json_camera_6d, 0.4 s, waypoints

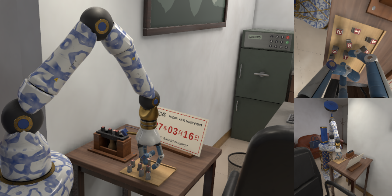R 1 245 1164, -3 96 29, 73 -18 67, 36, tips 0 29 102, 21 12 147, -21 13 147. Base. Camera 608, 3 -96 -28
{"arm": {"position": [0.001, 0.245, 1.164], "rotation": [-0.688, -0.228, 0.689, 0.725, -0.176, 0.666], "gripper": 0.036, "thumb": [0.000, 0.029, 0.102], "index": [0.021, 0.012, 0.147], "middle": [-0.021, 0.013, 0.147]}, "base": [0.000, 0.000, 0.000]}

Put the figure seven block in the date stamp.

{"arm": {"position": [0.000, 0.253, 1.167], "rotation": [-0.695, -0.223, 0.684, 0.719, -0.179, 0.672], "gripper": 0.037, "thumb": [0.000, 0.029, 0.102], "index": [0.022, 0.013, 0.148], "middle": [-0.022, 0.013, 0.148]}, "base": [0.000, 0.000, 0.000]}
